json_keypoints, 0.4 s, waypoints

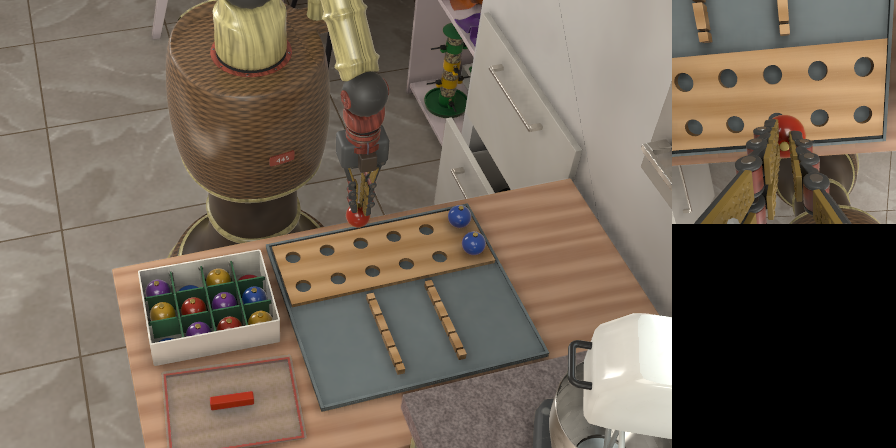R 523 29 163, 0 1 -100, -20 -98 -1, 10. Base. Camera 1717 -641 1557, -61 32 -73, 43 90 3
{"arm": {"points": [523.1, 27.7, 282.6, 526.1, 43.7, 162.8, 520.3, 14.6, 162.4]}, "base": [0.0, 0.0, 0.000]}

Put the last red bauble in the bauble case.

{"arm": {"points": [513.2, -118.8, 281.5, 516.0, -105.3, 161.5, 510.7, -131.9, 161.5]}, "base": [0.1, 0.0, 0.000]}
